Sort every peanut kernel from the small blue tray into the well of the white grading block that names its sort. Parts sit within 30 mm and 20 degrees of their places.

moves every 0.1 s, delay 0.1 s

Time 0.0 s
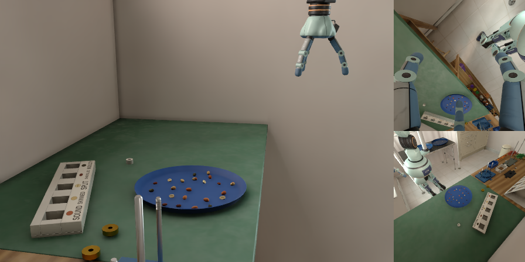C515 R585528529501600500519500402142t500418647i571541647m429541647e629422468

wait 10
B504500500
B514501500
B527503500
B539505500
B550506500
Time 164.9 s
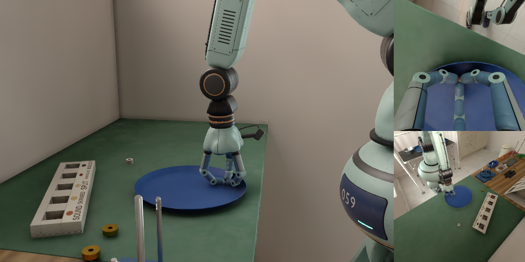C515 R516591468508600503467506406006t500489633i509506633m491505633e535446451

Ri501500500
Rt500502498i497498498m502499498
R501499500t500506497i494497496m503498496
R501494500m502499497
R499485499t500504498m503498497
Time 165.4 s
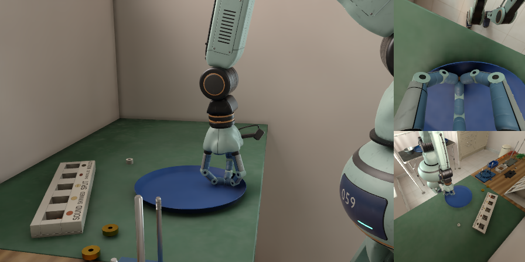C515 R516590468508600503467506406004t500489633i509506633m493504632e535446451

R498479499i496496497m503499497
R499485499
Rt500503498
R499499500m504499498
hold
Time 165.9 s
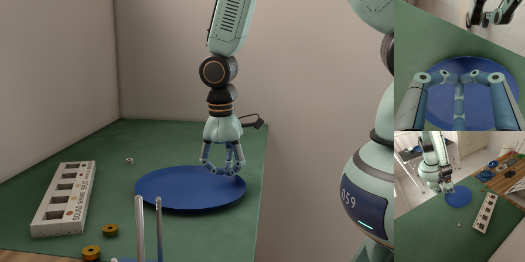C515 R516584467508600503467506406004t500490633i509506632m492504632e540441449

R498499499
R490495496i495496497
R478490492499500501500m504499497
R464490487
R454493483499500501500
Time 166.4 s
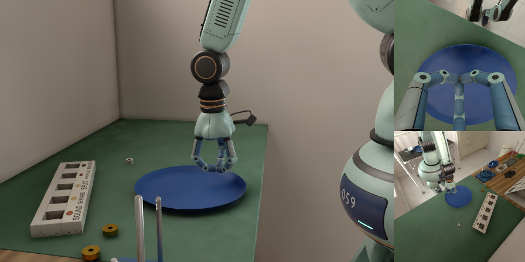C515 R509581465507600503467505406004t500490633i509506633m492504632e540440447

R449496481499500502500m505499497
R448498480
R448499481499500502500t500504498i494496496
R448500481499500503500
R448500480
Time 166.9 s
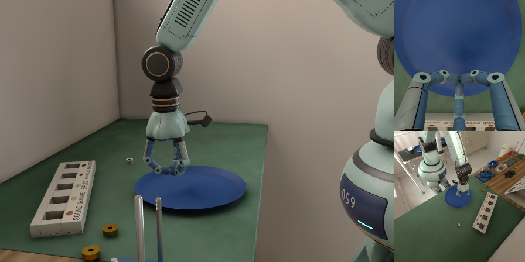C515 R481579455505600502467503406004t500490633i509506633m492504632e532447441

R448500480499500503500t500504497
R448500481
R449501481499500503500
R448502481
R448502481499500503500
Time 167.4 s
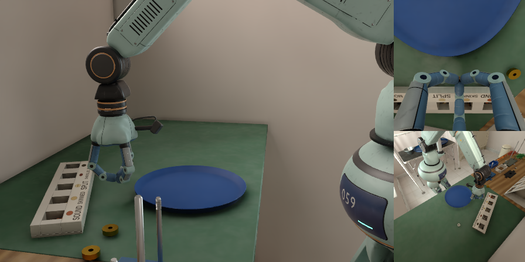C515 R453579444501600501466501406004t500490633i509506633m492504632e521461437

R449504481
R452505482499499503500
R463508487
R476508491
R488506496
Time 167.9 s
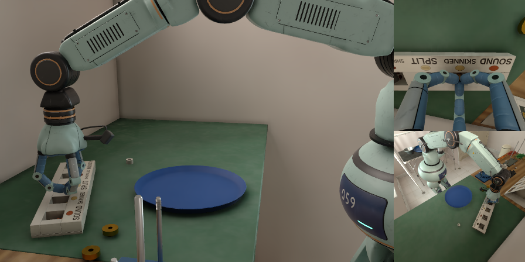C515 R428582436499600500467500406004t500490633i509506633m493504632e510488433

R496502499
hold
hold
hold
R500504500
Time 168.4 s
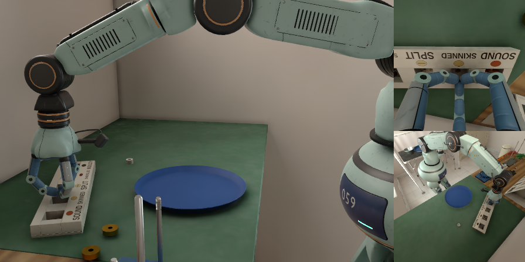C515 R427583435498600500467499406004t500490633i509506633m493504632e510489433

R500506500t500503498i496496497m504499497
Rt500501499i498499499m501500499
Rt500499500i501501500m499501500
R500497500t500497500i503502500m497502500
R500492500t500494500i505503500m495503500
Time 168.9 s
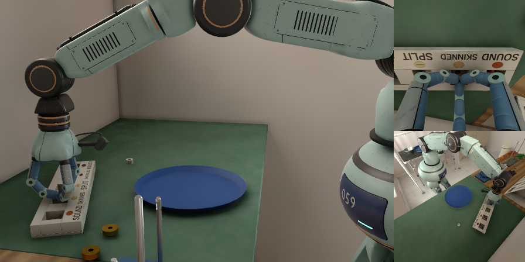C515 R427584435498600500467499406005t500489633i509506633m492505632e510490433

R500480500i504502500m495503500
R500469500t500495500i504502500m495503500
R500460500t500486501i513507500m486508500
R500457500t500482504i522512511m477513511
R500464500t500474512i527515513m473515513
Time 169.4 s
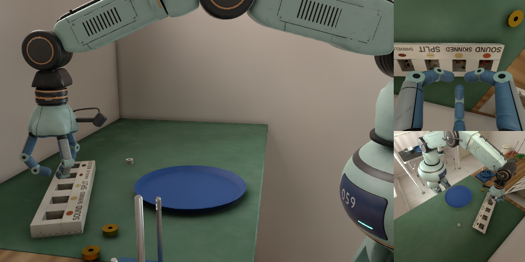C515 R427567435497600500467499406038t500473634i523514635m477513635e512480432

R500476500t500473512i521512510m478512510
R500488500t500480508i516509505m484509505
hold
hold
Rt500497500i502501500
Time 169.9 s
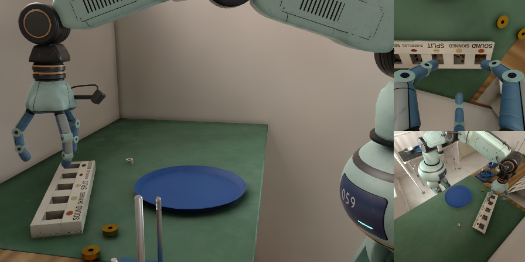C515 R427560435498600500467499406093t500446647i547528647m452527646e513478433

R500500501
R499500505501496500500
R499499510501491501500
R498499515502486502500
R498498519502483502500
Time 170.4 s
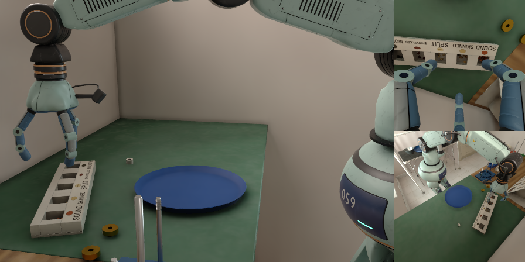C515 R426560439496600501479500402096t500444647i548528647m452528646e513477434

R498498523502482502500
R497497526502482502500
R497496528502482502500
R497497528503482502500
R496497528503482503500
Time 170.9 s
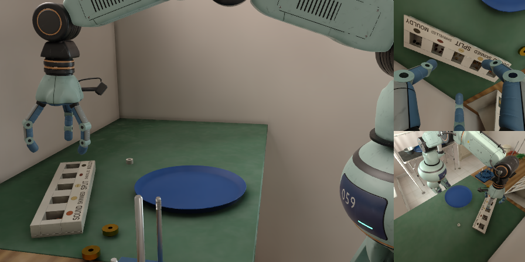C515 R425558453492600503513504401096t500444647i548528647m452528646e514477440

R497497527502483502500
R497497526502483502500
R497497525502482502500
R497498521502482502500
R498498518503483502500
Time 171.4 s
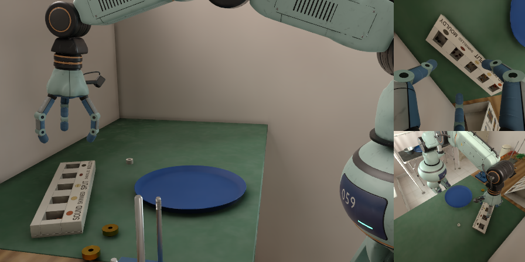C515 R423557466488599503542508410096t500444647i548528647m452528646e514477446

R499499513502485502500
R499499509501489502500
R499500504501494501500
R500500501
hold
